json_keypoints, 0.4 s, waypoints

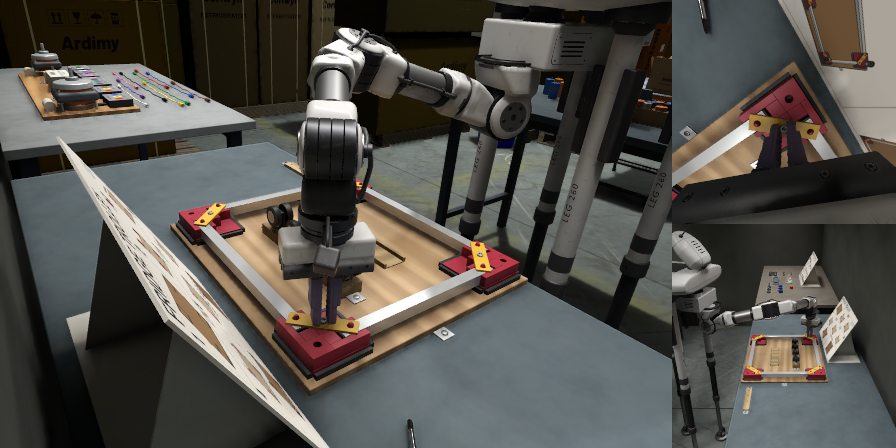R 744 331 47, 0 0 -100, 99 -13 0, 9. Base. Camera 917 778 420, -34 -83 -45, -93 36 5
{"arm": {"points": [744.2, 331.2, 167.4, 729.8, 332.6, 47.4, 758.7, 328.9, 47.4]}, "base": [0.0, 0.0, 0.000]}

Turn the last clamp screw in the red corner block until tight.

{"arm": {"points": [745.1, 330.6, 168.4, 723.7, 333.2, 48.4, 766.4, 327.3, 48.4]}}
